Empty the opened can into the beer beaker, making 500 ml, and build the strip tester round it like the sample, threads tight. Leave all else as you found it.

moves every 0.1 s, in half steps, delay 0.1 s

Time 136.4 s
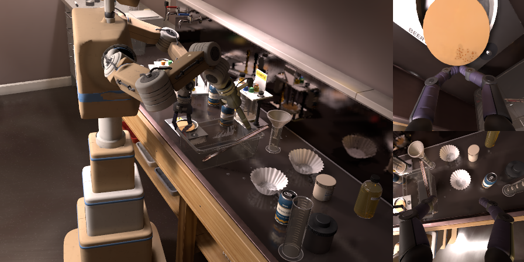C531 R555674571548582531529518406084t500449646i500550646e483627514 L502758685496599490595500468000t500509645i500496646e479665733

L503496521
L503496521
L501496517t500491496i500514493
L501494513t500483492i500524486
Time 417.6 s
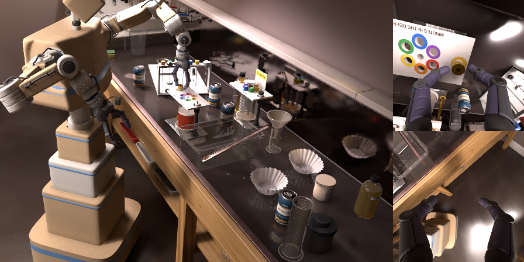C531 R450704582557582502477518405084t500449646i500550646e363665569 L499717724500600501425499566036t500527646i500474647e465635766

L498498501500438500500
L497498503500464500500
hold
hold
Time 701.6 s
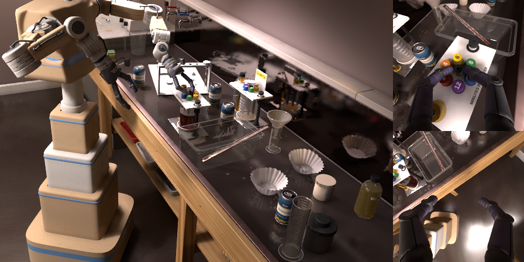C531 R456675597556582508488519403084t500449646i500550646e371636575 L509716707562564454440500420021t500518645i500481646e457654793

L499468504i500496501
L499462504i500501500
L497468501i500503500
L497482501
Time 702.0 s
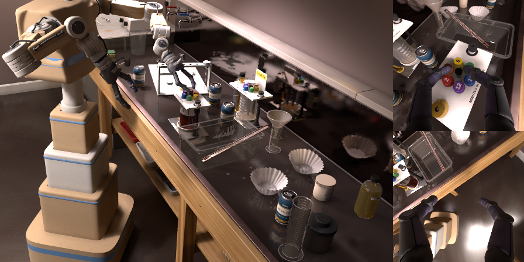C531 R456675598556582508488518403084t500449646i500550646e371636575 L509711707562564454440500420026t500520646i500478647e457651794

hold
L499496504
hold
hold
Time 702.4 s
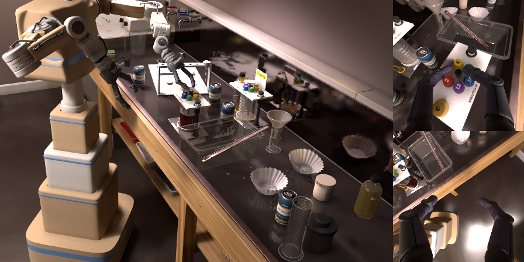C531 R456675597556582508488519403084t500449646i500550646e371636575 L509710707562564454440500420023t500520646i500480647e457650794

hold
hold
hold
hold
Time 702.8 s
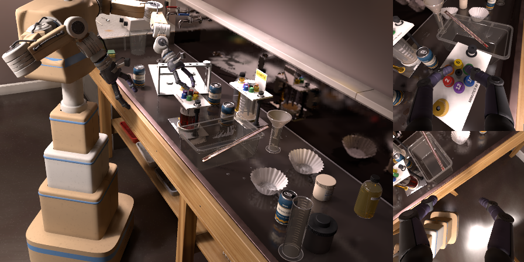C531 R456675597556582508488518403084t500449646i500550646e371636575 L509710707562564454440500420023t500520646i500480647e457650794

L500486511494498498500t500510500i500489500
L504476525491494497500t500515500i500485500
L516482561491486495500
L528494595493480495500
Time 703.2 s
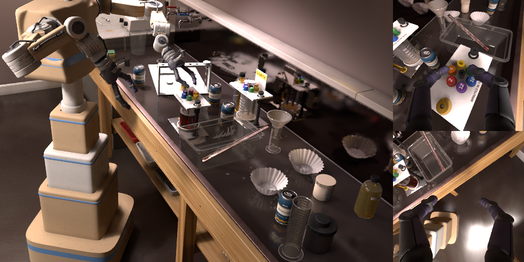C531 R456675597556582509488519403084t500449646i500550646e371636575 L511707712565561455445497417048t500533646i500469647e457650800

L533504616497476497500
L533506622499472496500
L531506622499472496500
L528506623499472496500
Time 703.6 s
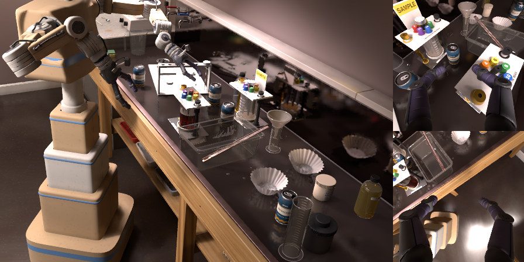C531 R456675598556582508488518403084t500449646i500550646e371636575 L518708735574558466459497409053t500535646i500466647e453651812

L528504625499470496500
L526502628499470496500
L521502624502470494500
L519502626502468494500e472494543
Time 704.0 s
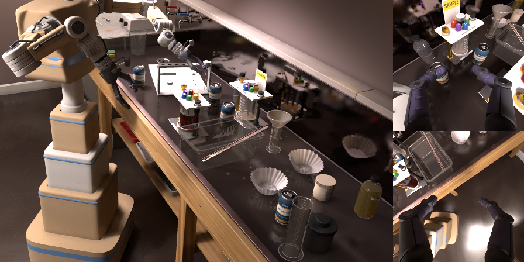C531 R456675598556582509488519403084t500449646i500550646e371636575 L524709761581556482479498402053t500535646i500466647e446651825

L518500628500468494500
L516496627501468492500
L512498627503468492500
L510496625503468491500
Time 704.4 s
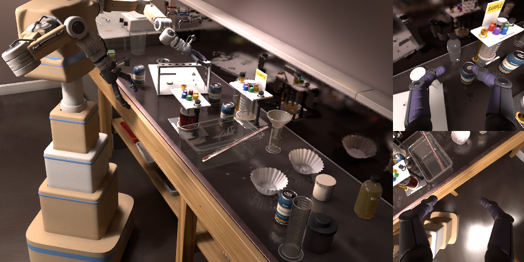C531 R456675598556582508488518403084t500449646i500550646e371635575 L528709789585552502502499400053t500535646i500466647e439651834

L507502611503472492500
L502508594503476492500
L499516555
L499518521501494498500
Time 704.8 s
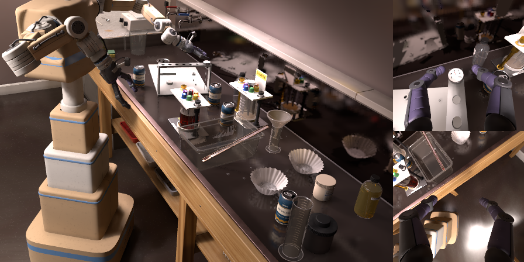C531 R456675598556582508488518403084t500449646i500550646e371635575 L530711811586547519521500402053t500535646i500465647e434651840

L497516501
L499510497
hold
hold
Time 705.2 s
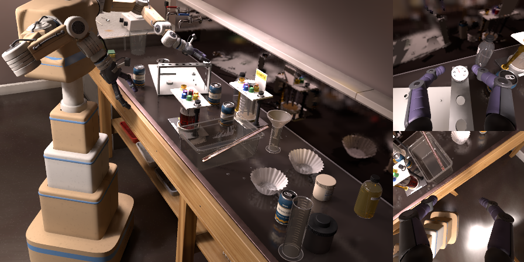C531 R456675598556582508488518403084t500449646i500550646e371635575 L530714812586547520522500403053t500535646i500465647e434653839

hold
hold
hold
L498496499
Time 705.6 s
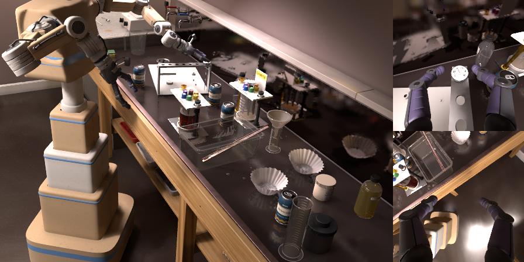C531 R456675598556582508488518402084t500449646i500550646e371635575 L530714812586547520522500403053t500535646i500465647e434653839

hold
hold
hold
L498502499
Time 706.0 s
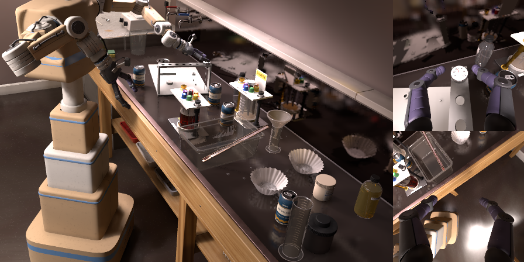C531 R456675598556582508488518403084t500449646i500550646e371635575 L530714812586547520522500403053t500535646i500465647e434653839

L500506500
L500514500498502499500
L500518500
L500520500
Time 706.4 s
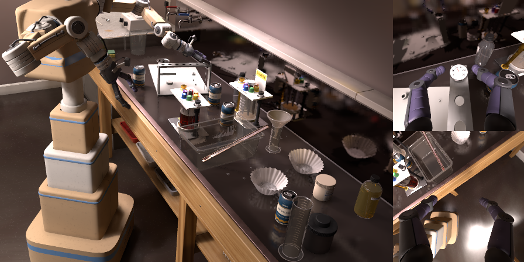C531 R456675598556582508488518403084t500449646i500550646e371635575 L531716811586547519522500402053t500535646i500465647e435654838

L500518500
L497510501
L496504501
hold
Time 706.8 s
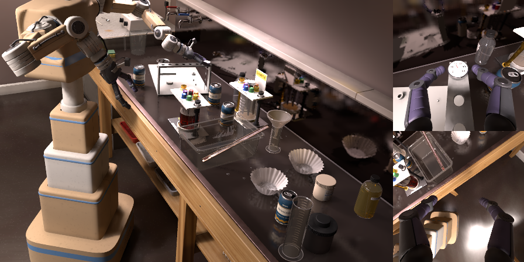C531 R456675598556582508488518403084t500449646i500550646e371635575 L531720811586547519521499402053t500535646i500465647e435655837

hold
hold
Lt500495500i500505500
hold
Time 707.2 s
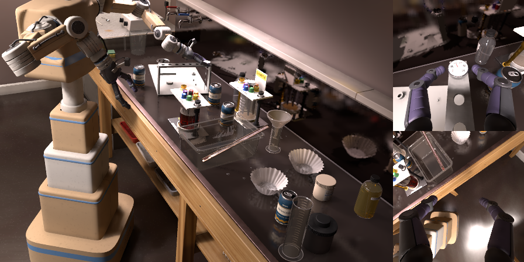C531 R456675598556582508488518403084t500449646i500550646e371635575 L531720811586547519521500402053t500535646i500466647e435656837

Lt500495500i500505500
Lt500495500i500506500
Lt500495500i500506500
Lt500495500i500506500
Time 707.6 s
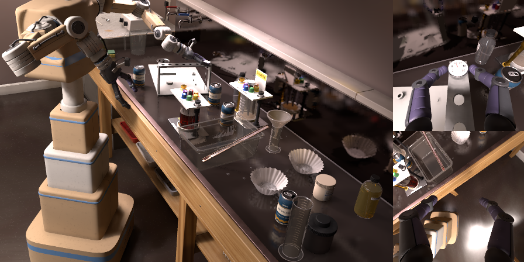C531 R456675598556582508488518403084t500449646i500550646e371635575 L531720811586547519521499402039t500528646i500472647e435656837

Lt500497499i500505498
Lt500491497i500515495
Lt500484494i500524491
Lt500482494i500526491
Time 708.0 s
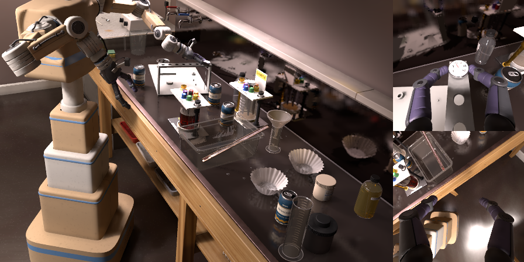C531 R456675598556582508488518403084t500449646i500550646e371635575 L531720811586547519521499402037t500527646i500474646e435656837

Lt500482494
L497494501
L497480501
L497458501
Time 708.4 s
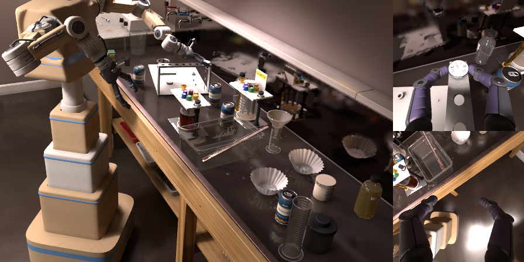C531 R456675598556582508488518402084t500449646i500550646e371635575 L531719811586547519521500402035t500526645i500475646e435655837

L497438501
L497420501
L499410502
L498408499
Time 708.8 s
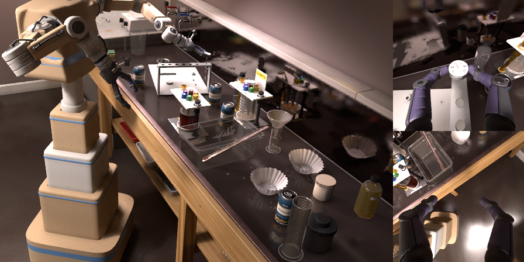C531 R456675598556582508488518402084t500449646i500550646e371635575 L531706811586547519521499402035t500526645i500475646e433651840

L498410499
L497408501
L497408501e508462496
L497408501e508460490
